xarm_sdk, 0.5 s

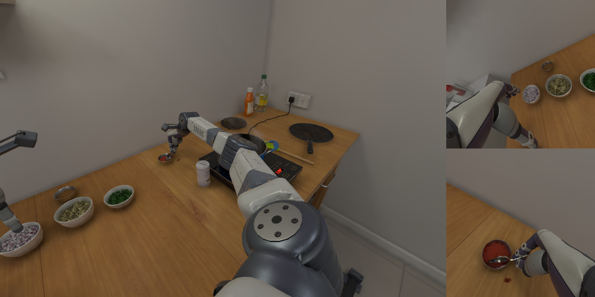R 656 -638 837, 7 16 -98, 93 -37 0, 0, tips 14 42 123, 24 48 125, 6 51 125, -10 42 56, -22 41 51. L 619 -83 1012, 0 0 -100, -100 0 0, 96, tips 15 12 123, 21 -106 124, 4 -106 125, -13 -107 122, -28 -104 102. Base. Head -63 33. Camera 91 -79 1343, 38 -75 -55, -89 -46 0
right.set_servo_cartesian([655.7, -638.4, 836.8, 179.9, -10.1, 68.2])
right.set_gripper_position(0)
right.move_thumb(14.4, 42.0, 123.3)
right.move_index(23.8, 48.1, 125.0)
right.move_middle(6.2, 50.7, 124.5)
right.move_ring(-10.5, 42.4, 56.3)
right.move_little(-21.8, 41.4, 51.3)
left.set_servo_cartesian([619.4, -83.4, 1011.8, 180.0, 0.0, -89.9])
left.set_gripper_position(850)
left.move_thumb(15.1, 12.0, 123.1)
left.move_index(21.1, -105.7, 124.2)
left.move_middle(4.0, -106.2, 125.3)
left.move_ring(-12.5, -106.9, 121.6)
left.move_little(-28.1, -104.4, 102.2)
base.move(0.0, 0.0, 0.0)
head.move(-62.9, 33.1)

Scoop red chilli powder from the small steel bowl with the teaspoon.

right.set_servo_cartesian([662.9, -639.8, 851.6, 179.9, -10.1, 68.2])
right.set_gripper_position(5)
right.move_thumb(15.3, 47.5, 121.4)
right.move_index(22.9, 46.3, 125.1)
right.move_middle(6.0, 48.1, 123.2)
right.move_ring(-10.7, 42.6, 56.1)
right.move_little(-21.2, 40.9, 51.7)
base.move(0.1, 0.0, 0.0)
